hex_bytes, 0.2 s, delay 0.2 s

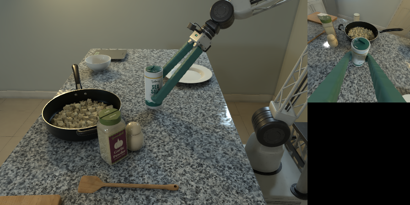R 2 516 962, -65 73 -19, -28 0 96, 75. Camera 608, 0 51 86, 100 0 0

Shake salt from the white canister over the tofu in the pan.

95287B7F485C856680AE9
